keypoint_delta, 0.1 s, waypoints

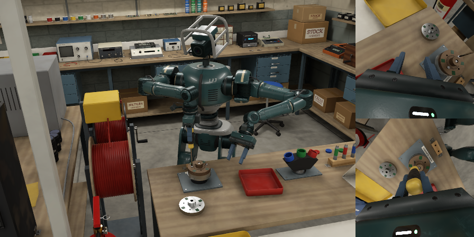R 36 714 1358, 0 100 0, 24 0 97, 29. L 232 802 1296, -43 71 -56, -79 0 61, 50. Base. Camera 962, -1 42 91, 100 3 0

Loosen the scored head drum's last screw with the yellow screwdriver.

R499503498522500529478500469 L499500499 B500501500
